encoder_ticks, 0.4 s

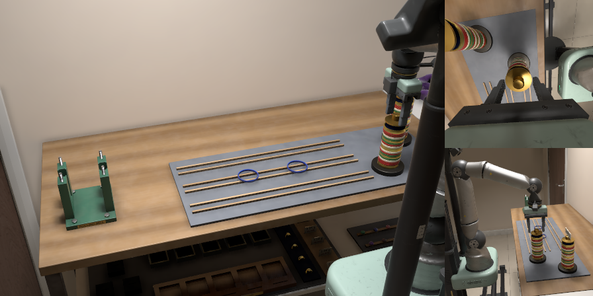R joints 3 -7 -13 117 -2 70 -102, 369 -104 181, 0 0 -100, -100 7 0, 60. Torso joints 441. Camera -667 688 856, 81 -23 -53, -29 -96 -2
2080,1969,1896,3378,2028,2840,892,60,441

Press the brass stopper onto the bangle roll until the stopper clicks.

2078,1957,1900,3334,2026,2896,898,60,441
